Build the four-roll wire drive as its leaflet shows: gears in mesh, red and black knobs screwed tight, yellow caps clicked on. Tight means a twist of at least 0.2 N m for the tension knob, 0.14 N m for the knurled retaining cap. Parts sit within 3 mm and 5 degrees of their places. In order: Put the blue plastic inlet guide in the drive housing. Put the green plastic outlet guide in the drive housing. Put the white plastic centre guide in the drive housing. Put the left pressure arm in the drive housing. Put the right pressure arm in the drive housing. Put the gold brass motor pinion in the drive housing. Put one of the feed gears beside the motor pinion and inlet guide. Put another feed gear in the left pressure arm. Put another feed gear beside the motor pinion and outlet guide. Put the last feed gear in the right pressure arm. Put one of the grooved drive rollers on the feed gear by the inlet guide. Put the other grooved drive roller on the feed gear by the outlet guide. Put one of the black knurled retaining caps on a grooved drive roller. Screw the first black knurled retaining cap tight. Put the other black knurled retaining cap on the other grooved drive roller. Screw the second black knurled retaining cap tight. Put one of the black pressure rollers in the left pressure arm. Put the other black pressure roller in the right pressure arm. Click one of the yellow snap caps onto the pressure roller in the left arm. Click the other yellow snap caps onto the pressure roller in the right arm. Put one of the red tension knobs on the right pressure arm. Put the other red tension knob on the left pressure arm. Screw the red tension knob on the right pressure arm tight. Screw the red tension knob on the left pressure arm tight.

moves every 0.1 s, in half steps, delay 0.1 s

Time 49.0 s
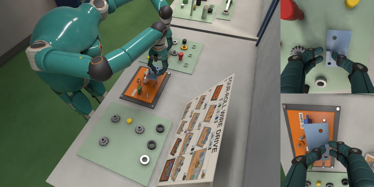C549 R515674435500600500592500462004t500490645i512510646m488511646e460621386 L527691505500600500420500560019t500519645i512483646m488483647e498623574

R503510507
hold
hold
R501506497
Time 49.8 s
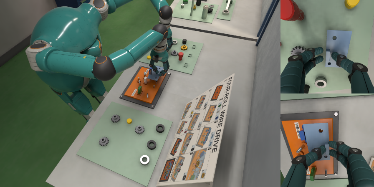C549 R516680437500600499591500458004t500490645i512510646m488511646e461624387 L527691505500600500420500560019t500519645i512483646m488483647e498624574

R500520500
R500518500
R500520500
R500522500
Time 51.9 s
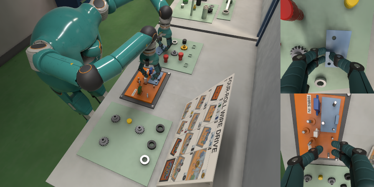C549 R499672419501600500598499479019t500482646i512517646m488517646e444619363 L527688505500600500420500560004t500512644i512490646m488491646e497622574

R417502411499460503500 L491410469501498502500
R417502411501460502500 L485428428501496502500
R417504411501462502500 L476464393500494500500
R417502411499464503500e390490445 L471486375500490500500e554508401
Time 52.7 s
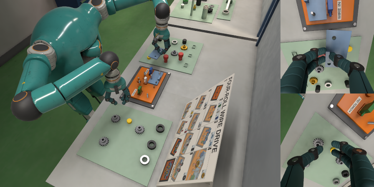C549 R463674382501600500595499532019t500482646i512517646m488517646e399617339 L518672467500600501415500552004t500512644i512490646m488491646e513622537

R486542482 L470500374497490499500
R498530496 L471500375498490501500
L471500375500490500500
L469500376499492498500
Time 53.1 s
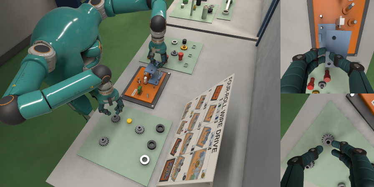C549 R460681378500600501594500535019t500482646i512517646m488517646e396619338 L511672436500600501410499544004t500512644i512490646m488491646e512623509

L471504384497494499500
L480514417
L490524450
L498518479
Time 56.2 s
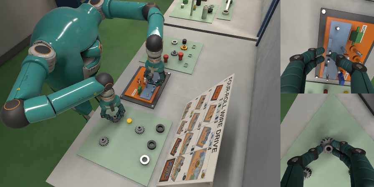C549 R460691378500600500593500536020t500482646i512518647m488519647e397623338 L513676427502600500402502518014t500516645i512485646m488485647e511624502

Ri500500499 L565500612500410500500
Ri500499500m500499499 L564500610500404500500t500501500i500499500m500499500
Ri500499500 L560500607500400500500e505490598
L560500605500396500500e498486592
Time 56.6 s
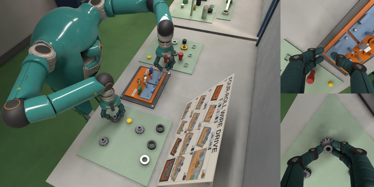C549 R460691378500600500593500536019t500482646i512518647m488518647e397623338 L525676448502600500409501458016t500517645i512484647m488484647e514623525

L561500604500394500500
L560502605502394499500
L560500605500394500500
L560500607500396500500
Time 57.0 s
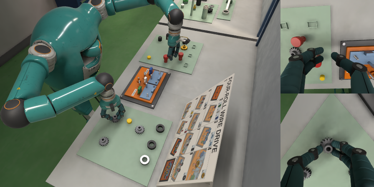C549 R460691378500600500593500536019t500482646i512518647m488517646e397623338 L539676471501600501467501406017t500518645i512484647m488484647e512622543

L564498610500402500500
L565500612500410500500
L561502609500422500500
L557506600500436500500
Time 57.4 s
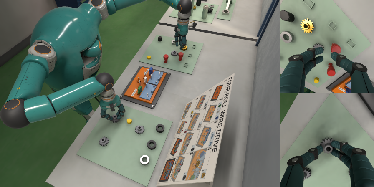C549 R460691378500600500593500536019t500482646i512518647m488517646e397623338 L553676495500600500537500407017t500518645i512484647m488484647e507621556

L540518570500460500500
L523528540502484499500
L510520518502496499500
L502508506
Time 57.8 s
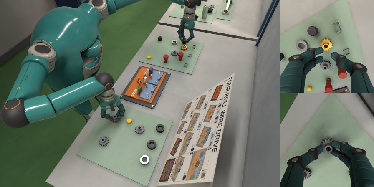C549 R460691378500600500593500536019t500482646i512518647m488517646e397623338 L561680508500600500560500420017t500518645i512484647m488484647e506623560

hold
hold
L502522499
L502544499500502500500
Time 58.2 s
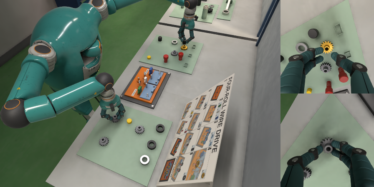C549 R460691378500600500593500536019t500482646i512518647m488517646e397623338 L561684508500600500560500420017t500518645i512484647m488484647e506624560

L500552500e502512499
L500542500
L502522499
L500508500
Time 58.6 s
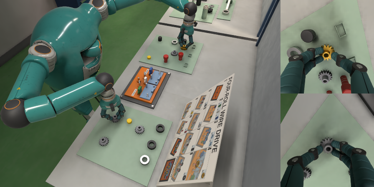C549 R460691378500600500593500536019t500482646i512517647m488517646e397623338 L561690508500600500559500419017t500518645i512483646m488484647e506626560

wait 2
L500502500t500497500i500504500m500504500
L500500500t500496500i500499500
Lt500501500m500505500
Lt500497499i500502499m500502499
Lt500495498i500505499m500504498
Lt500494498
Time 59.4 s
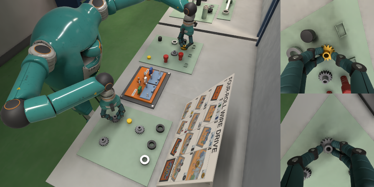C549 R460691378500600500593500536019t500482646i512517647m488517646e397623338 L561690509500600500559500419014t500516645i512484646m488486647e506626560

Lt500494498i500505499m500505498
Lt500494498
Lt500493497i500505498m500506498
L500496500
L500480500t500493497i500506498m500506498
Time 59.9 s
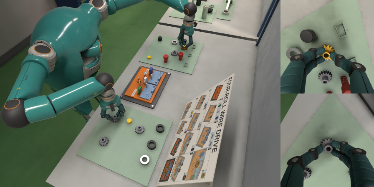C549 R460691378500600500593500536019t500482646i512517647m488517646e397623338 L561690509500600500559500419010t500514644i512487646m488488646e506626560

L499456498m500506498
L492426491
L477410477500502500500t500492497
L450430449t500491497i500507498m500507498
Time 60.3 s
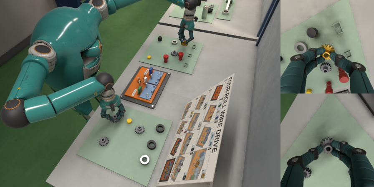C549 R460691378500600500593500536019t500482646i512517647m488517646e397623338 L559676506500600500559500419009t500514644i512487646m488488646e506621560

L426462423500504500500t500490496i500508497m500508497
L412486409
L408496406500504500500t500490496i500509497m500509497
L409500408500504500500e515492459
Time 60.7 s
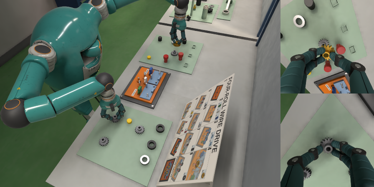C549 R460691378500600500593500536019t500482646i512517647m488517646e397623338 L540671488501600500557500418009t500513644i512487646m488488646e507619556

L411500407501504502500
L409500408501506502500
L409500408
L409498408498504501500
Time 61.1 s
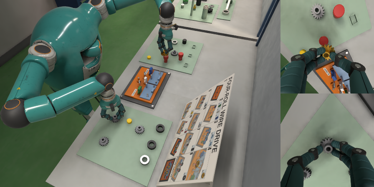C549 R460691378500600500593500536019t500482646i512517647m488517646e397623338 L520671468501600501554500416008t500514644i512488646m488488646e511618542

L409500408498504501500
L408500406498504501500
L408500406500504500500e502490402
L412504409500504500500
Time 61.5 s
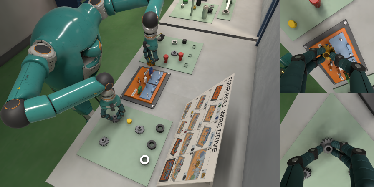C549 R460691378500600500593500536019t500482646i512517647m488517646e397623338 L500672448501600500551500414008t500514644i512488646m488488646e513618522

L419512417
L446528445498502501500
L474538474
L493528494
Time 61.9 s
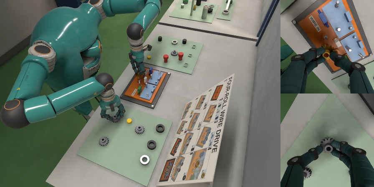C549 R460691377500600500593500536019t500482646i512517647m488517646e397623338 L487677436501600500550500413008t500513644i512487646m488490646e511620507

L497510499i500510495m500506497
Lt500489496i500509497m500507497
Li500504499m500504499
hold
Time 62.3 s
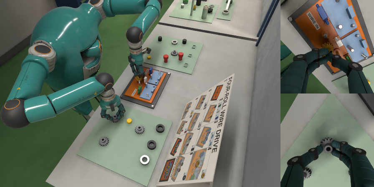C549 R460691378500600500593500536019t500482646i512517647m488517646e397623338 L487678436500600500550500413000t500504641i512495644m488495644e512621507

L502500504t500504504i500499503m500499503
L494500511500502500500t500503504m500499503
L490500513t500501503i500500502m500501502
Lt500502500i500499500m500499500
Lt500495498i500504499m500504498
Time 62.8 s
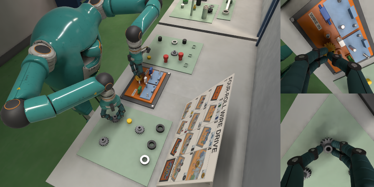C549 R460691378500600500593500536019t500482646i512517647m488517646e397623338 L486678438501600499549499413000t500507645i512494646m488495647e512620508

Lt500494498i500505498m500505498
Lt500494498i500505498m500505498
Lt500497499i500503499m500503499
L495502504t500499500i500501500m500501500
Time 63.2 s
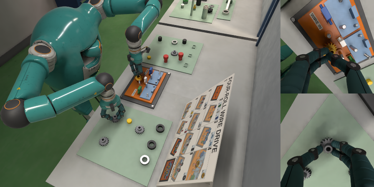C549 R460691378500600500593500536019t500482646i512517647m488517646e397623338 L486678438500600500549500413000t500505644i512496646m488497646e512621508

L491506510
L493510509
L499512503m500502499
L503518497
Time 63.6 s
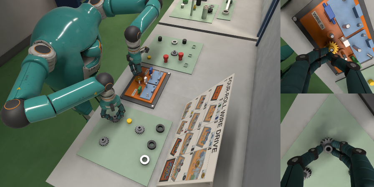C549 R460691378500600500593500536019t500482646i512517647m488517646e397623338 L485680439500600500549500413000t500506645i512496646m488496646e512622509

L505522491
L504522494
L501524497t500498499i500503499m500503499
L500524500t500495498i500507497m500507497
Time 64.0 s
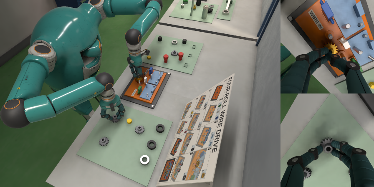C549 R460691378500600500593500536019t500482646i512517647m488517646e397623338 L485683438501600499549499413000t500503643i512495646m488495646e512623508

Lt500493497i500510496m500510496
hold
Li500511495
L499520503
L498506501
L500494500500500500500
